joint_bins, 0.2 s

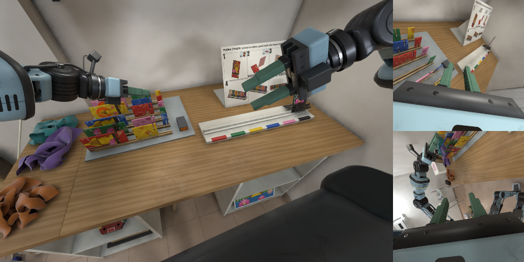R joints 115 84 -64 127 133 -60 56, 392 -227 338, 22 80 -55, -11 -54 -83, 48. L joints 140 19 -131 75 13 27 -58, 661 -5 232, 29 -82 -49, -77 -50 39, 26. Torso joints 403. Base. Camera 188 -27 508, 64 -23 -73, -34 -94 0

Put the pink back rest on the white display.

129 125 128 128 125 128 132 112 127 130 128 128 128 129 127 61 128 137 135 135
